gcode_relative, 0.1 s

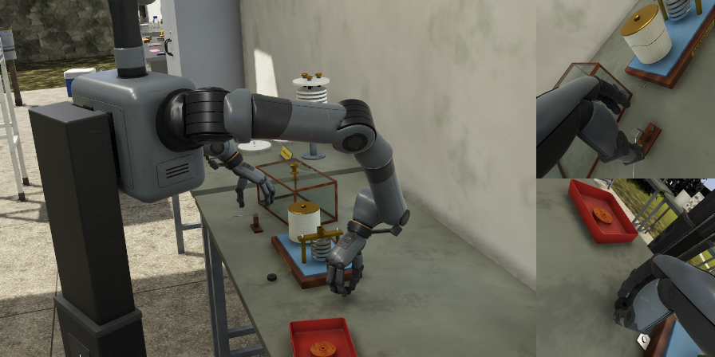R 423 -271 32, 0 0 -100, -100 10 0, 18, tips 16 28 123, 25 63 125, 6 63 124, -13 40 63. L 548 224 92, 0 0 -100, -62 78 0, 64, tips 17 -6 124, 27 -87 125, 6 -87 124, -16 -87 121. Base. Camera -629 -1216 837, 61 71 -34, 74 -67 -6

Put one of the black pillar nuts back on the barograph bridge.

T1 G91 G1 X7.0 Y8.0 Z12.9 A0.1 B-0.1 C9.5 S2.9
T1 M100 (index) -0.5 -1.3 0.1
T1 M100 (middle) 0.0 -1.2 -0.2
T1 M100 (ring) 0.0 0.0 -1.4
